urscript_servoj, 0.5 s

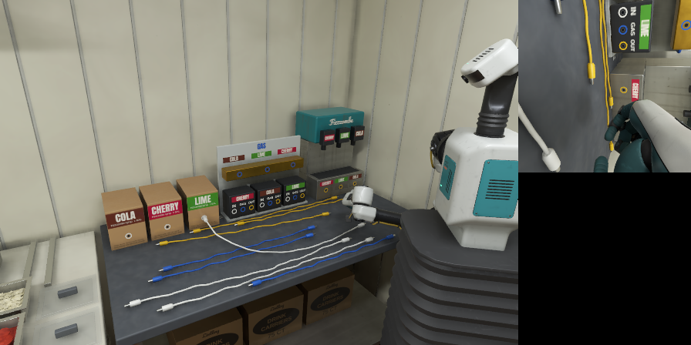R joints -14 14 116 -44 -97 21, 250 -440 77, -47 -55 -69, 76 -65 0, 11, tips 18 28 106, 18 65 107, 7 44 74, -10 40 66, -21 39 59. Torso joints 390. Base. Camera 422 946 753, 18 -92 -35, -98 -19 0
servoj([-0.2438, 0.2444, 2.0290, -0.7612, -1.6860, 0.3697])
rq_move(225)
set_thumb([0.018, 0.028, 0.106])
set_index([0.018, 0.065, 0.107])
set_middle([0.007, 0.044, 0.074])
set_ring([-0.010, 0.040, 0.066])
set_little([-0.021, 0.039, 0.059])
set_torso([0.390])
set_base([0.000, 0.000, 0.0000])

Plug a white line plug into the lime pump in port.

servoj([-0.2921, 0.2188, 1.9579, -0.7835, -1.6725, 0.4882])
rq_move(224)
set_index([0.018, 0.066, 0.107])
